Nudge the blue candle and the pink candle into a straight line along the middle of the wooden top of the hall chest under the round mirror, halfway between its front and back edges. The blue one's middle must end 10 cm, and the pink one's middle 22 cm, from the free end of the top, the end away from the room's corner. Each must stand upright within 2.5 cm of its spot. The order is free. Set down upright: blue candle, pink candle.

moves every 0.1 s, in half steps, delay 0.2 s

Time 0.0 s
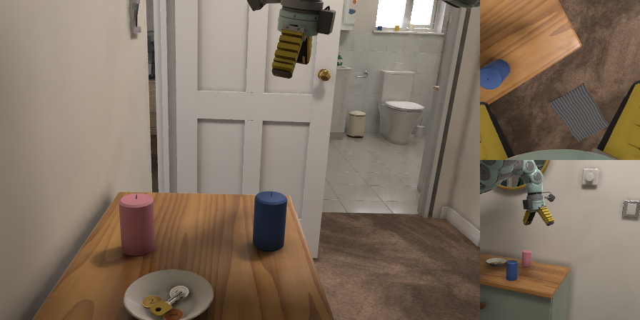C518 R522516439493599515536488592087e558473407

hold
R500502500
R498506495499498502500
R494512489499496506500e512518497
R489518480500492511500e517530497
R484524471501488513500e524538495
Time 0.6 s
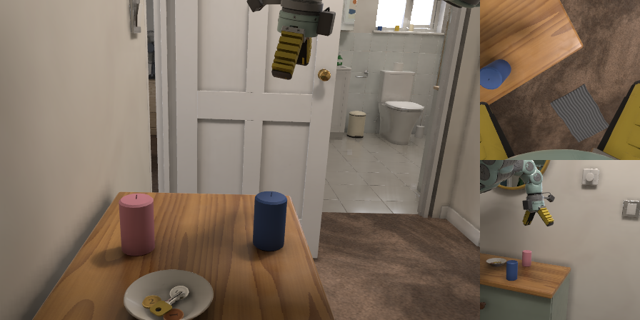C518 R522518438491598515535489593087e559474406

R481526463499482517500e532542497
R482526457497478521500e537548501
R485522451498476523500e544550504
R486516443498472523500e547548508
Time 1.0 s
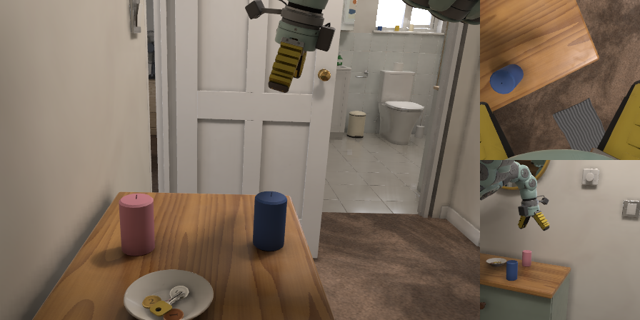C518 R518523431477597512525493597087e565483406

R488510438496468523500e544544513
R496506437495466522500e543538517
R500500436495468522500e539532520
R505498441496470518500e533528519
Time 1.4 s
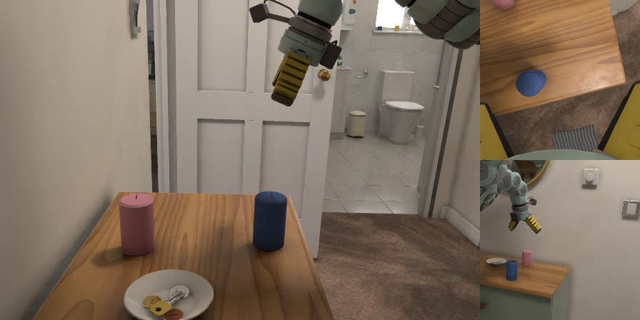C518 R516525418460592503503498600087e574493409

R507500450496474514500e525522518
R506498463496480509500e516514514
R505498480498488505500e509506509
R503500493
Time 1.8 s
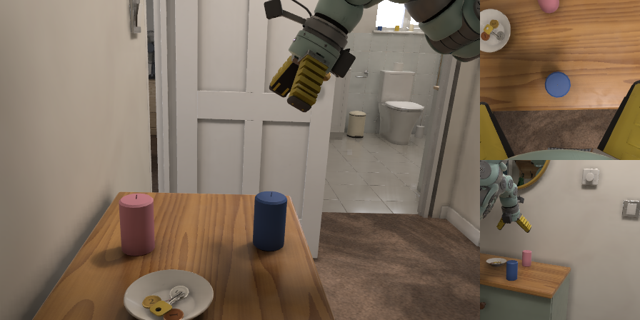C518 R517525407451587493485500599087e580497412

hold
hold
hold
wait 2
R500508500e498508499
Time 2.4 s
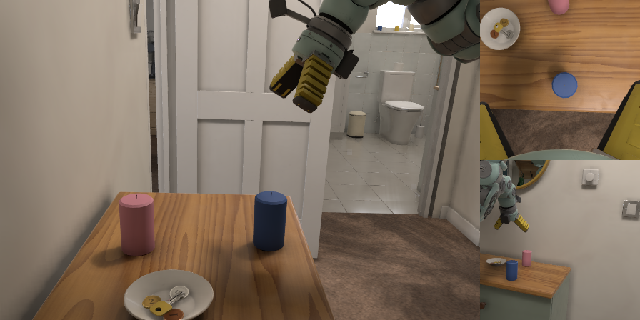C518 R518525406450586491483500598087e581497413

R500522500e498522499
R500538500e497536501
R500548500e502544501
R500554500e502546501
R500548500e502544501
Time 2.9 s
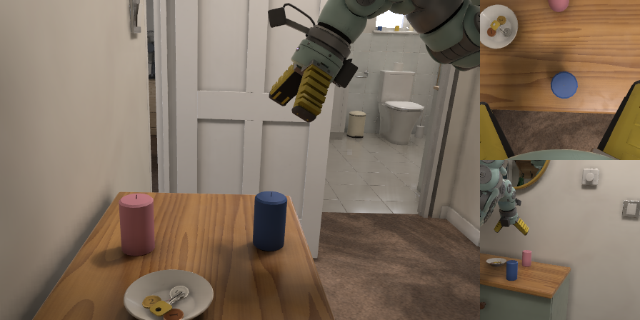C518 R517531407451586491483500598087e581504413

R500542500e500542500
R500540500e498542499
R500542500e500542500
R500540500e498540499
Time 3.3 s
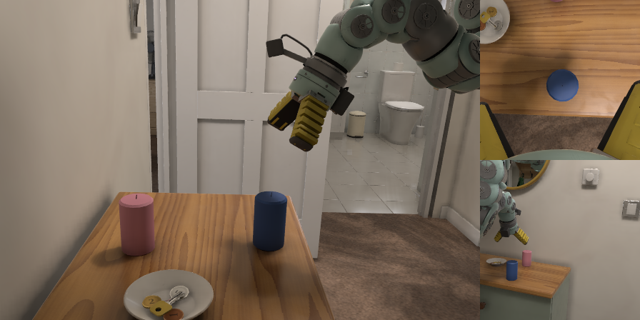C518 R517541407451586491483500599087e581513413

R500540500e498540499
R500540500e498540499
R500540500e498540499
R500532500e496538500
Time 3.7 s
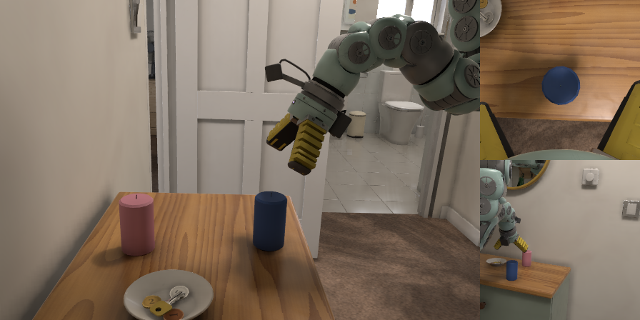C518 R517550407451586491483500598087e581522413

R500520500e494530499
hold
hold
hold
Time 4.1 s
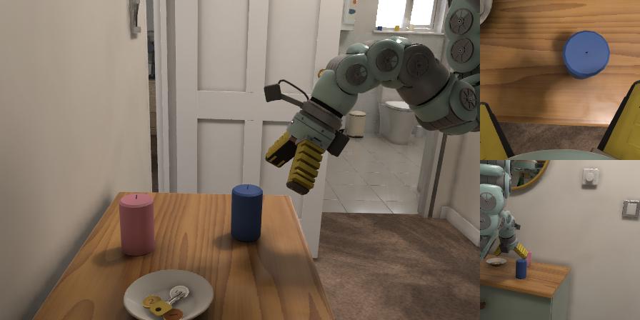C518 R517556406450586491483500598087e580528413

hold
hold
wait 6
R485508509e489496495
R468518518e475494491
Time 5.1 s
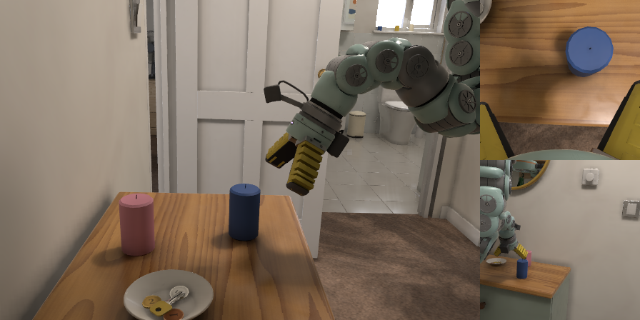C518 R517555407451586491483500598087e580528413

R451532526e463492490
R444540527500500500487e455494493
R449542521e458496496
R459542512500500500461e469498501
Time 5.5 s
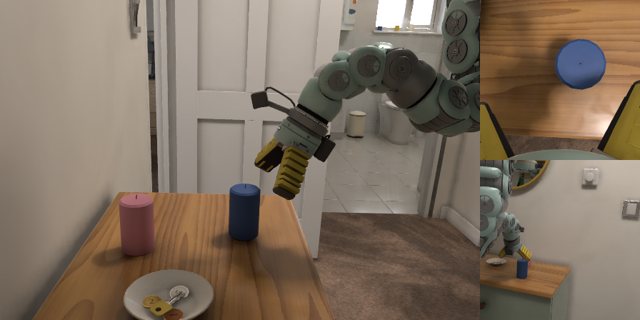C518 R510561411451587491483500599087e574527411

R476536505e482500501
R486526502499500502500e491502500
R496514500
R498504499
